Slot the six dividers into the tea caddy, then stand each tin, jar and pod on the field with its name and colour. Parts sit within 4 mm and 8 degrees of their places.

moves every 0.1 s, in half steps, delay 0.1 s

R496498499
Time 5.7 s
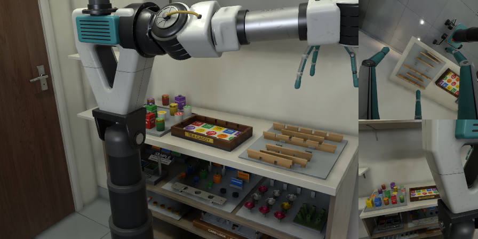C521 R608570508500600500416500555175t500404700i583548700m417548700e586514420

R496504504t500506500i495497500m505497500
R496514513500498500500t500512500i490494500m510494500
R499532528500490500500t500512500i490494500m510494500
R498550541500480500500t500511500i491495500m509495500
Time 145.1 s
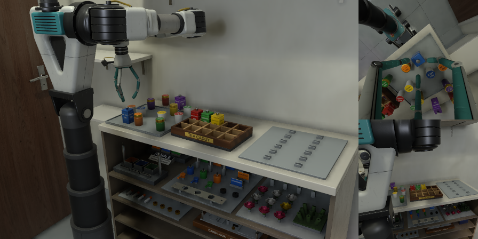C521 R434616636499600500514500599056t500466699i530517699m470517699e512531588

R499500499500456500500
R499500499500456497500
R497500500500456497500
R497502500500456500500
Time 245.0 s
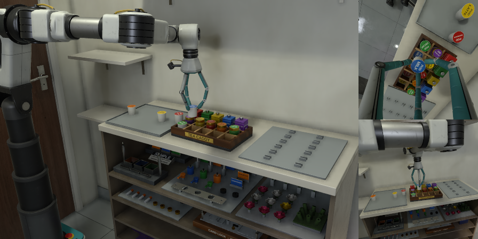C521 R510614589500600500561500579040t500473699i523513700m478513699e468525508

R496528499
R497552497
R497566497
R496570499
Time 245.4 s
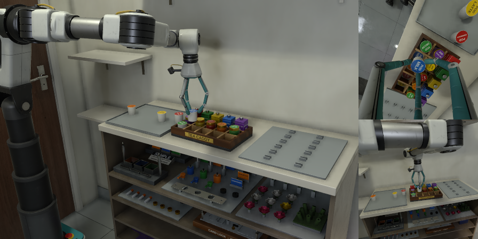C521 R510622588500600500561500579040t500473699i523513700m478513699e469527509

R496564499e508506515
R496552499
R497540500
R497528500
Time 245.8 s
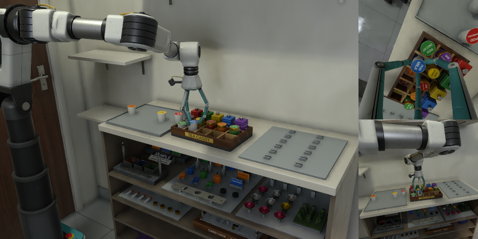C521 R510633588500600500561500579040t500473699i523513700m478513699e470528512

R497518500
hold
hold
hold
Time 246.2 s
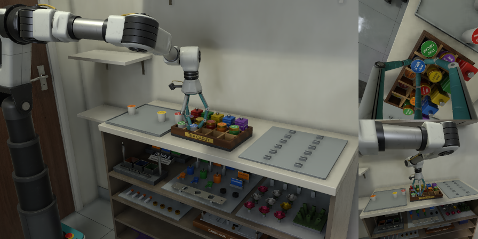C521 R510635589500600500561500579040t500473699i523513700m478513699e470528512

Rt500502500i497499499m503499499
Rt500501500i499500500m501500500
Rt500499500i501500500m499500500
Rt500499500i501501500m499501500
Rt500498500i502501500m498501500
Rt500497500i502501500m498501500
Rt500498500i502501500m498501500
Ri502501500m498501500
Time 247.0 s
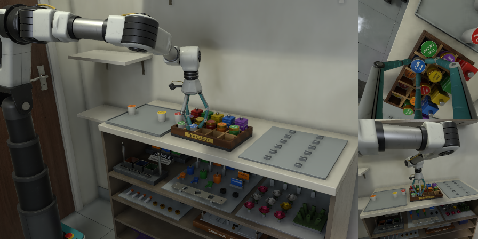C521 R510635589500600500561500579047t500470699i526514700m475515699e470528512

R496494499
R496484499i501501500
R494468500
R490452505
R481444515t500498500i501501500m498501500
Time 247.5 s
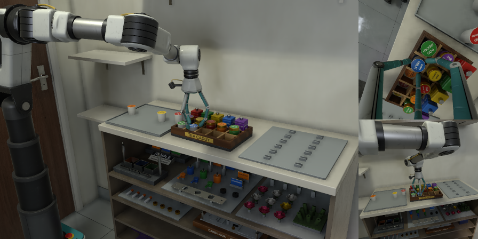C521 R510632589500600500561500579048t500470699i527515700m474515699e470528511

R460450536
R435464560
R415482580
R407492592
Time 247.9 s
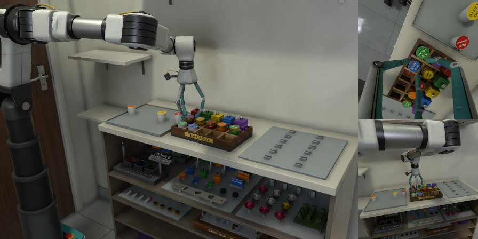C521 R503625596500600500561500579052t500468699i528516700m472516699e471527514

R402498595e521502564
R401500596e520504571
R399500595
R400500593
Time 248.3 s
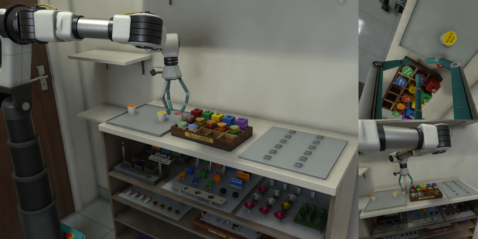C521 R486625613500600500561500579052t500468699i528516700m472516699e474529527

R402500595
R400500593501500501500
R400500593e505508593
R400500593
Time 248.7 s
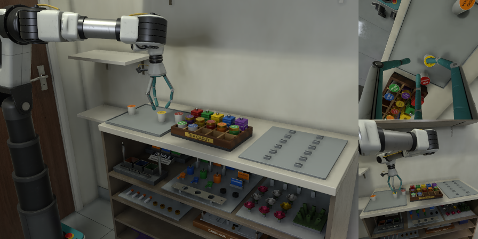C521 R469625630500600500561500579052t500468699i528516700m472516699e476531544

R402498595
R401500596
R402500595
R403502590e478510606
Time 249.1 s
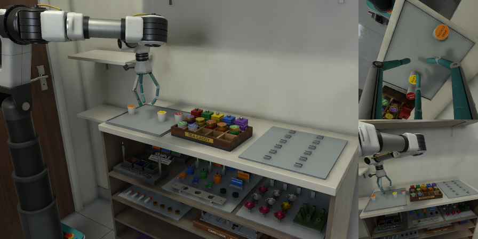C521 R452626648500600500561500579052t500468699i528516700m472516699e475534564

R414508581
R427512566
R449520545
R469520529
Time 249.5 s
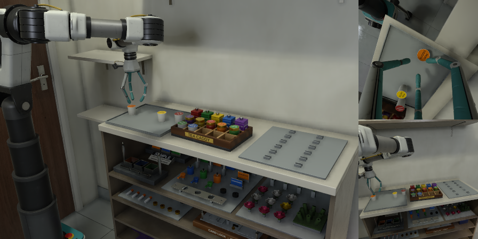C521 R437628662500600500561500579052t500468699i528516700m472516699e470536580

R484518512
R493512505
hold
hold
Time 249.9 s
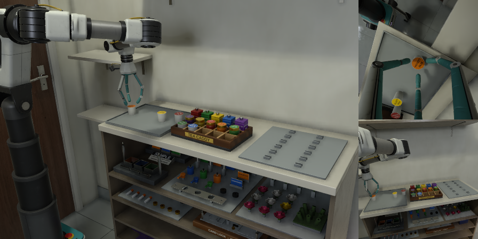C521 R435631665500600500561500579052t500468699i528516700m472516699e469538582

hold
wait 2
R497510497
R497520497
R497526497
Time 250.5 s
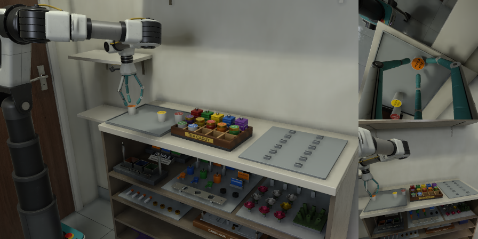C521 R435633664500600500561500579052t500468699i528516700m472516699e469539582

R499522499t500502500i497498500m502499500
R499514499t500505500i495497500m504498500
R497506500
Rt500504500i495497500m504498500
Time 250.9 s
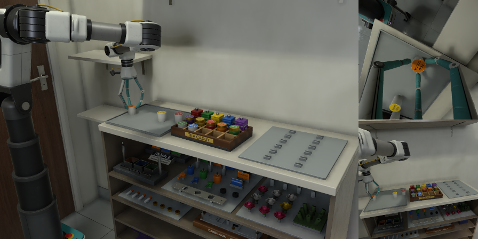C521 R435636664500600500561500579043t500472699i524514700m475514699e469540582

Rt500504500m504498500
Rt500504500i499500499m504498500
Rt500503499i495497498m504498499
hold
Ri494496499
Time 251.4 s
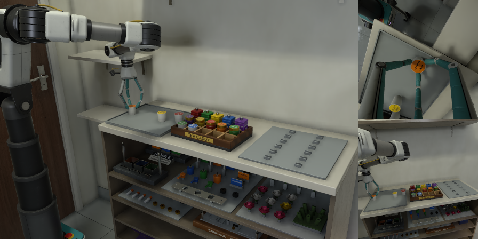C521 R435636664500600500561500579040t500474699i522513699m477514699e469540582

Ri495497499
R497490497
R497476497
R501460496
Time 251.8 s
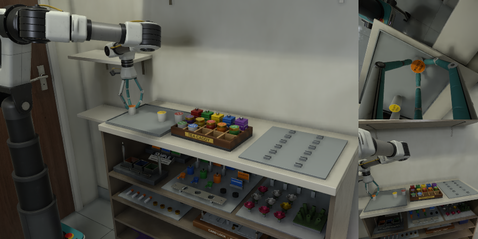C521 R435636664500600500561500579039t500474699i522513699m477513699e469540582

R508446488
R527444470e519466461
R554450446499500499500e527466430
R574460424e530470406
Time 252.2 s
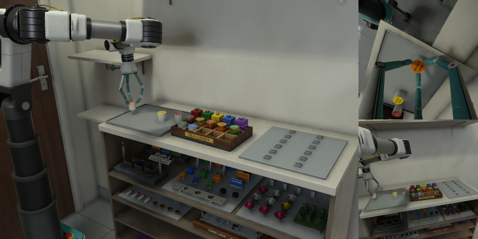C521 R438627661500600500561500579039t500474699i522513699m477513699e472535576

R587472412e528480391
R594476407e523478384
R592480406
R592480406
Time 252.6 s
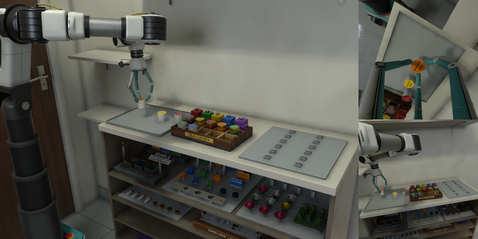C521 R454622646500600500561500579039t500474699i522513699m477513699e476531556

R592480406
R594480407
R594480407
R594480407
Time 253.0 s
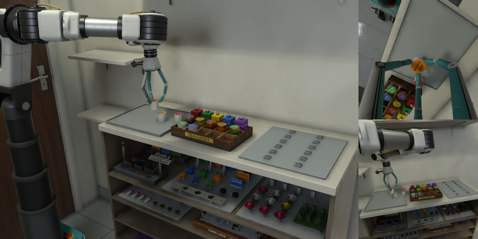C521 R471619629500600500561500579039t500474699i522513699m477513699e476529536

R592480406
R592480406
R592480406
R592480406
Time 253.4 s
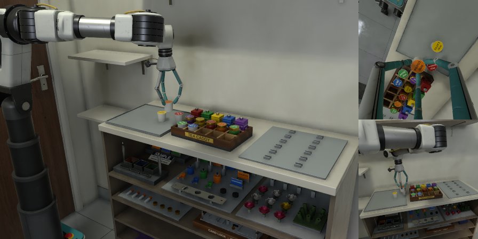C521 R488616612500600500561500579039t500474699i522513699m477513699e473527521

R594480407
R594480407
R591480407
R586482413
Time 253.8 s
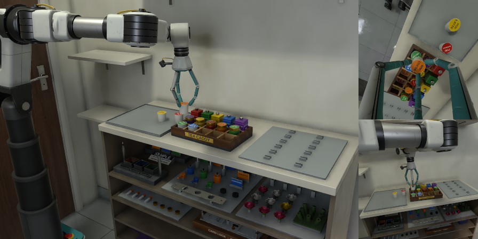C521 R506613595500600500561500579039t500474699i522513699m477513699e469525510

R575488422
R559498440
R539504460
R521506476
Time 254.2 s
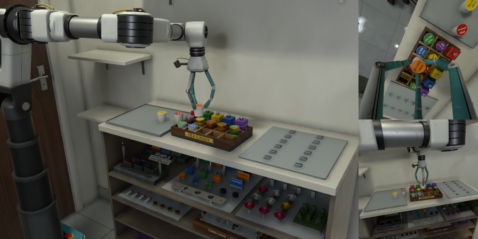C521 R519612582500600500561500579039t500474699i522513699m477513699e467525506

R508506488
R503504494
R499502499
hold
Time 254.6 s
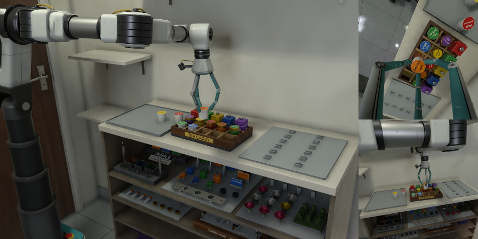C521 R521614580500600500561500579039t500474699i522513699m477513699e467525506

hold
hold
hold
R494510500
R494526500
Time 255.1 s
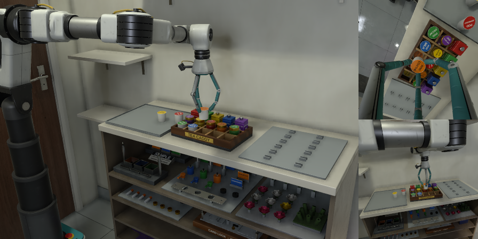C521 R521614580500600500561500579039t500474699i522513699m477513699e467525506

R494552500
R496568502
R497572500
R497564500e510506519
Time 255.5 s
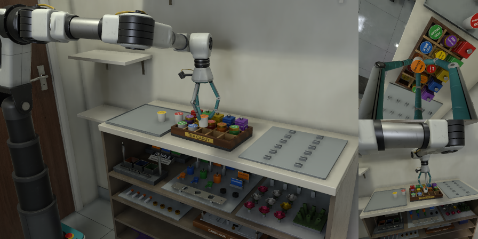C521 R521625580500600499561500579039t500474699i522513699m477513699e468527508

R497552500
R497540500
R496528499
R496516499
